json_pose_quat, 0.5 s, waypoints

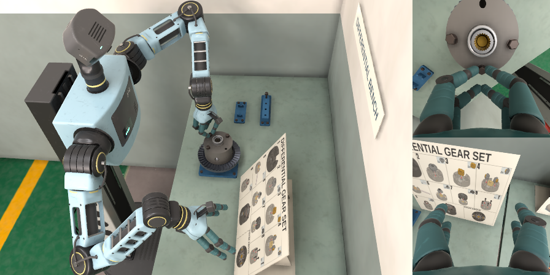R 469 -341 260, 69 19 -70, 27 -96 0, 112, tips 18 -66 131, 19 65 131, -19 65 132, -19 -66 131. L 347 134 136, 0 0 -100, -68 -74 0, 8, tips 19 13 130, 19 -11 130, -19 -6 128, -19 6 128. Base. Camera 576 -836 1223, -16 64 -75, 99 14 -8
{"right": {"position": [0.469, -0.341, 0.260], "rotation": [0.052, -0.914, -0.124, -0.383], "gripper": 0.112, "thumb": [0.018, -0.066, 0.131], "index": [0.019, 0.065, 0.131], "middle": [-0.019, 0.065, 0.132], "ring": [-0.019, -0.066, 0.131]}, "left": {"position": [0.347, 0.134, 0.136], "rotation": [0.002, -0.932, 0.363, -0.002], "gripper": 0.008, "thumb": [0.019, 0.013, 0.130], "index": [0.019, -0.011, 0.130], "middle": [-0.019, -0.006, 0.128], "ring": [-0.019, 0.006, 0.128]}, "base": [0.000, 0.000, 0.000]}

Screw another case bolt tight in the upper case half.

{"right": {"position": [0.469, -0.340, 0.260], "rotation": [0.051, -0.914, -0.124, -0.382], "gripper": 0.111}, "left": {"position": [0.369, 0.139, 0.136], "rotation": [0.003, -0.511, 0.860, 0.000], "gripper": 0.000, "thumb": [0.019, 0.004, 0.127], "index": [0.019, 0.000, 0.125], "middle": [-0.019, 0.000, 0.125], "ring": [-0.019, 0.000, 0.125]}}
